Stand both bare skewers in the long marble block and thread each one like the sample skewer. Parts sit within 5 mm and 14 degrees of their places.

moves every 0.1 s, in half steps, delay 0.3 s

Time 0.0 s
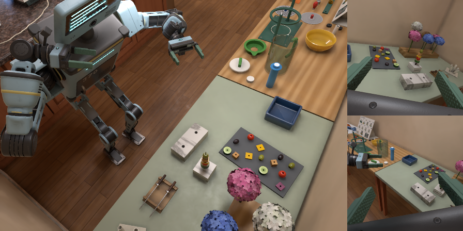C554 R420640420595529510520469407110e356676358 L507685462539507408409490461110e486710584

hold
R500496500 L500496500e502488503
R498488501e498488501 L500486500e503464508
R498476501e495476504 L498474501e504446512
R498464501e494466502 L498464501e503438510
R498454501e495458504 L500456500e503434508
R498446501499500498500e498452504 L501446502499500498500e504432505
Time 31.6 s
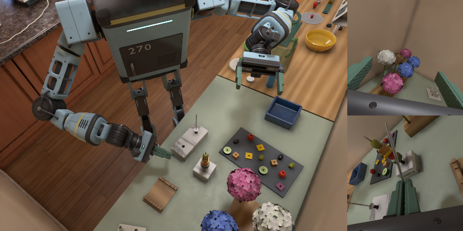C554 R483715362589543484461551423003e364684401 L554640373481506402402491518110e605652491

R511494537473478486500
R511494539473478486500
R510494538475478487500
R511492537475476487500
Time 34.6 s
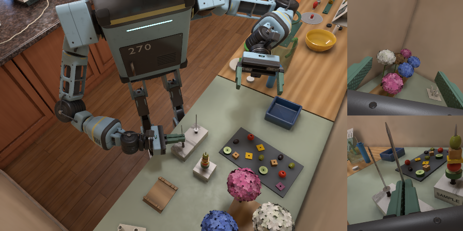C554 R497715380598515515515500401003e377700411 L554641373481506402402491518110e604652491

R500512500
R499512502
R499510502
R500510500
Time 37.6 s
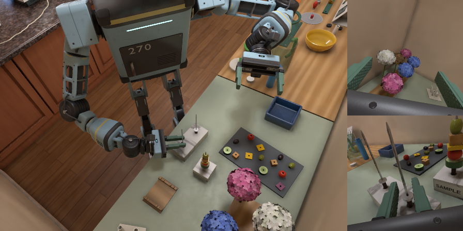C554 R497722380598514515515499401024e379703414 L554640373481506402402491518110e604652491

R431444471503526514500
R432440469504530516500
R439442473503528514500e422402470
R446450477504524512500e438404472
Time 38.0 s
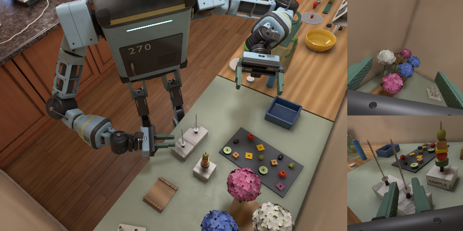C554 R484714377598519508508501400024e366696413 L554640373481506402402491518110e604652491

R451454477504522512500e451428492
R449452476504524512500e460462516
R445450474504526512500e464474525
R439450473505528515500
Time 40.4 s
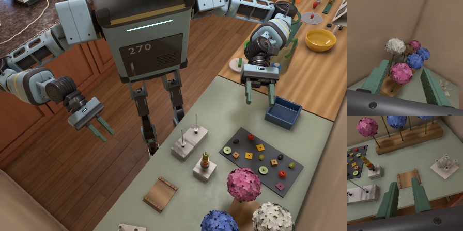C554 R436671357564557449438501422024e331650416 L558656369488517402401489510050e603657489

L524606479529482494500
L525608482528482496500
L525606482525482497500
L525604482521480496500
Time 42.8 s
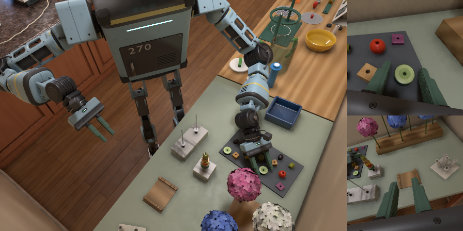C554 R436671357564557449438501422024e331650416 L574739352529558424406500465049e581688465

L500498500500500500496
L500498500500500500497
L500500500
L500500500500500500497
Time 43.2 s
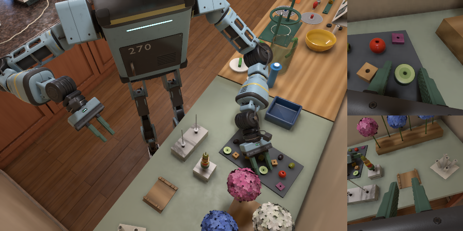C554 R436671357564557449438501422024e331650416 L574739352528558424406500465045e581688465

hold
L500500500500500500497
hold
L500500500500500500497
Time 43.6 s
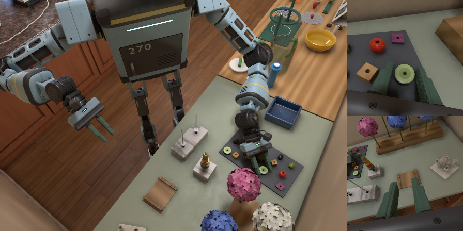C554 R436671357564557449438501422024e331650416 L574739352528558424406500465040e581688465

hold
L500500500500500500497
hold
hold
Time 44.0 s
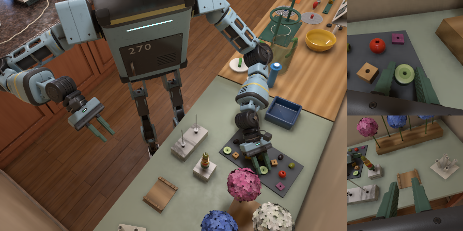C554 R436671357564557449438501422024e331650416 L574739352528558424406500465033e581688465

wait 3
L500476500
L497452501
L487438506
L471440513502500501500
L447442519503498502500e502496501
L427446529505498503500e493506496
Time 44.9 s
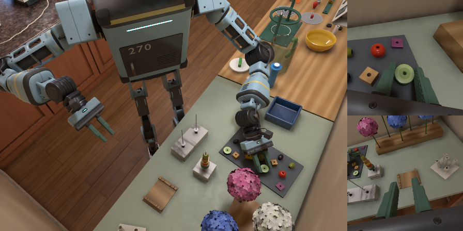C554 R436671357564557449438501422024e331650416 L574734352528558424406500465032e583686466

L415448533506498501500
L414450535504500500500
L414450535503500502500
L413452536503500502500
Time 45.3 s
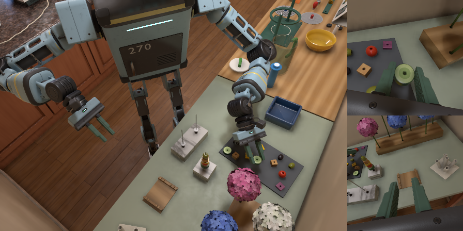C554 R436671357564557449438501422024e331650416 L563721356528560425407499464032e584685466

L411454540503502499500
L413458541499504497500
L413460544498506496500
L412462545498508496500
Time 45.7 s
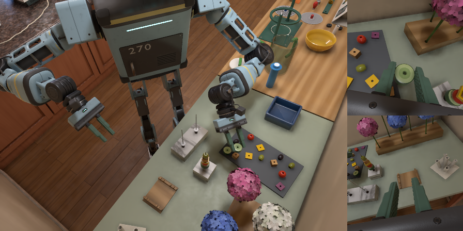C554 R436671357564557449438501422024e331650416 L544710364528563427407499464032e580687462

L411466547496508495500
L410472549496510495500
L407478549497512498500
L408484548496512500500
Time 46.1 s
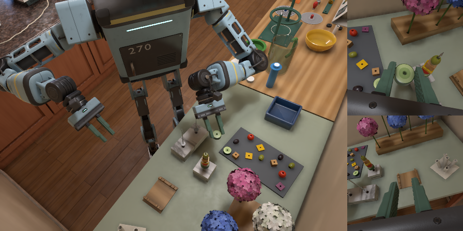C554 R436671357564557449438501422024e331650416 L525701374526561425405501468032e573690455

L416492543497512501500
L429500537499512502500
L448504525499510502500
L467504515499506502500
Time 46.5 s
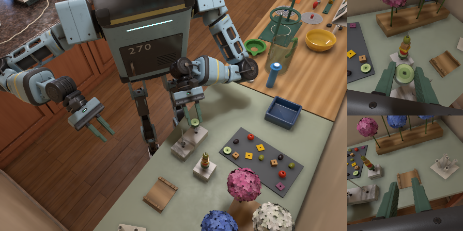C554 R436671357564557449438501422024e331650416 L505695385521558421403502476032e562694449

L484504507499504502500
hold
hold
hold
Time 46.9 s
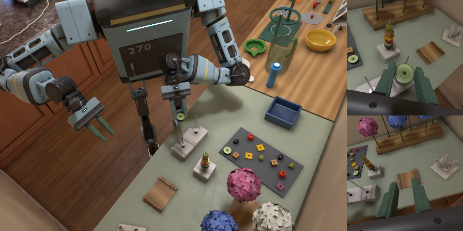C554 R436671357564557449438501422024e331650416 L493695391515557419402501483032e554697447

L505496480
L508492460
L508492451
L508494456
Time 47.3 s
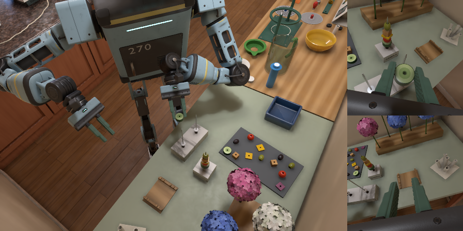C554 R436671357564557449438501422024e331650416 L492696391514557419401500484032e554697447

L506500466
L503508479
L502512489
L502518497
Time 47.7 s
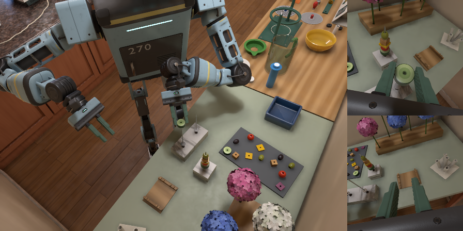C554 R436671357564557449438501422024e331650416 L494694382514557419401500483032e555694444

L500520500
L499522502
L499532502
L500546500
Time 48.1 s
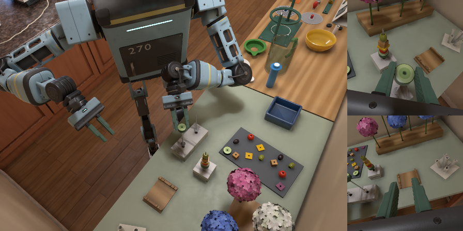C554 R436671357564557449438501422024e331650416 L495697379514557419401500483032e556694445

L500562500
L500574500
L500574500499498502500
L499566502
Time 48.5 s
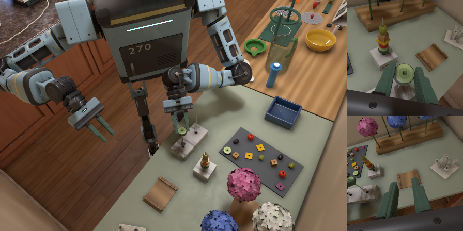C554 R436671357564557449438501422024e331650416 L495704379514557419401500483032e557696448

L499550502500500500500
L500532500500500500515
L500516500
hold
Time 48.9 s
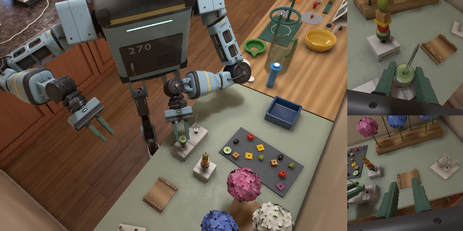C554 R436671357564557449438501422024e331650416 L494720379514557419402500483032e557700454

hold
hold
hold
hold
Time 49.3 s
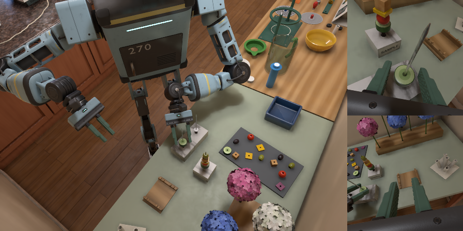C554 R436671357564557449438501422024e331650416 L494724379514557419402500483047e557701455

L496494526
L494490550
L495488567
L503490572501494498497
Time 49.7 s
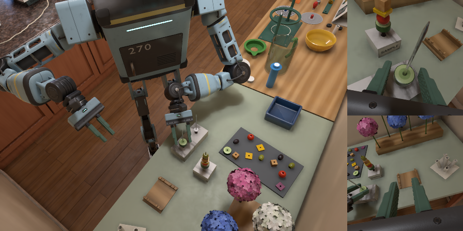C554 R436671357564557449438501422024e331650416 L494724379514557419402500483047e557701455

L533498573501484498500
L563504570501476498497
L582510570501470498500
L588512567501468498500
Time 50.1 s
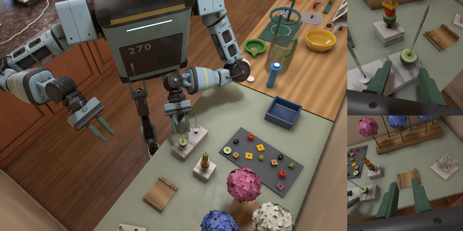C554 R436671357565557449438501422024e331650416 L494722392515557419402500481044e558703461

L590514561500466500500
L588514552499464502500e518504579
L576516536498462503500e498514585
L567516521497462505500e484516574
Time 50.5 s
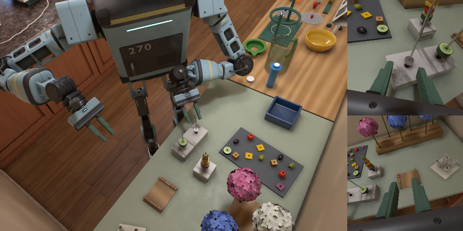C554 R436671357565557449438501422024e331650416 L510724408532557424408501461041e565704474

L554516504493464508500e471520557
L546518490492466509500e462524540
L546516478492466509500e466520514
L548512470493464508500e475512487
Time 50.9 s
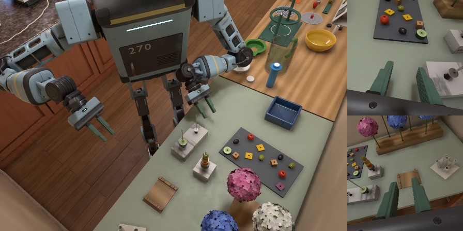C554 R436671357564557449438500422024e331650416 L527727416550558435422497438041e566705490

L560506459497464505500
L573498448502468504500
L581492443507474500500
L583484443511480497500
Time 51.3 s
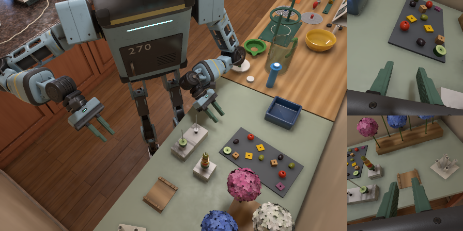C554 R436671357564557449438501422024e331650416 L538730412562558447442489420041e560709494

L575482449513484498500
L562484458511488497500
L544490470509492496500
L527492481507496497500
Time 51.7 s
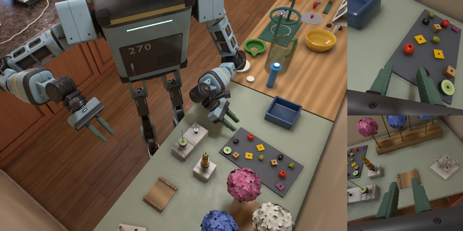C554 R436671357564557449438501422024e331650416 L555729400571560464460493409041e560708483

L512496491
L504498498
hold
hold
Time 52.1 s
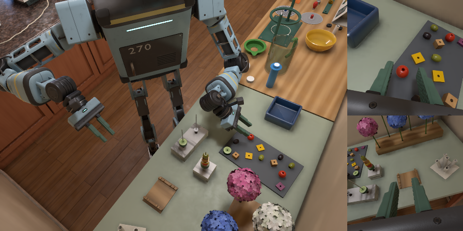C554 R436671357564557449438501422024e331650416 L565727393574561473466500406041e561706475

L508522498500498500500
L514544497
L515548498
L514540497499500502500
L511532497
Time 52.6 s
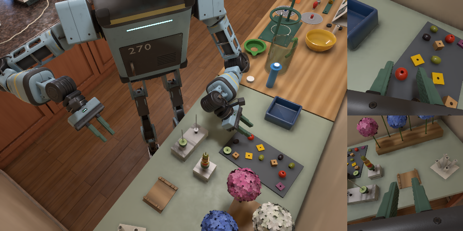C554 R436671357564557449438501422024e331650416 L567728393575561474466500406041e561706475

L507522497
L503512499
hold
L500500500
